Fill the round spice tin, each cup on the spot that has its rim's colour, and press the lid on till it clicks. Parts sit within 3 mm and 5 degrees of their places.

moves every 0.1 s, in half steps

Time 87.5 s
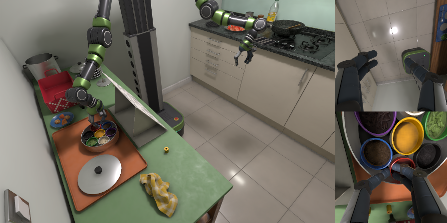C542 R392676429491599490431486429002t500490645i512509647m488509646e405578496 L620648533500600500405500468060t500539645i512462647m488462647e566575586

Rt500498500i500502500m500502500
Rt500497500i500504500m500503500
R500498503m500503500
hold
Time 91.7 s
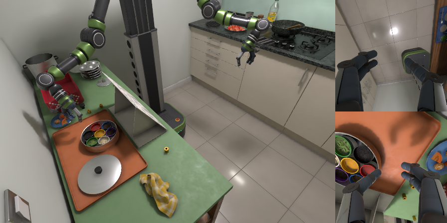C542 R365660424500600500409500542044t500469646i512530647m488530647e394581501 L624647528500600499405500468060t500539645i512462647m488462647e571575581

B539503499
B544503500
B548503500
B551503499
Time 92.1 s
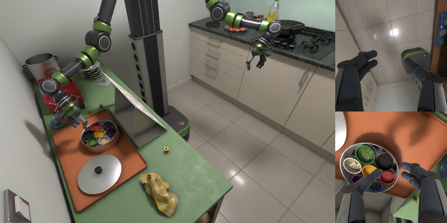C542 R378661409500600501409500542044t500469646i512530647m488530647e405581487 L636648513500600500405500468060t500539645i512462647m488462647e582575567

B554503499
B556504499
B556504499
B556504499
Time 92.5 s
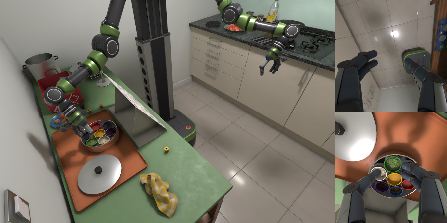C542 R392661392500600501409500542044t500469646i512530647m488530647e420581470 L651648495500600500405500468060t500539645i512462647m488462647e597575549

B555503499
B552503499
B548503499
B544503500
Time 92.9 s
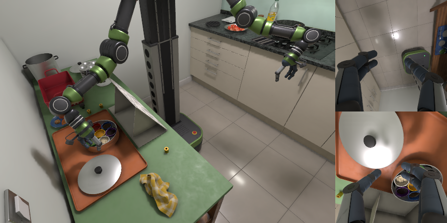C542 R406661375500600501410500543044t500469646i512530647m488530647e434581453 L665648477500600500405499469060t500539645i512462647m488462647e611575531

B539502500
B533502499
B526502499
B519502500
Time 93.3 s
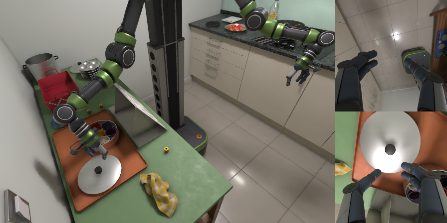C542 R415661364500600501410500543044t500469646i512530647m488530647e443581442 L674648466500600500405499469060t500539645i512462647m488462647e620576520

B512501500
hold
hold
hold
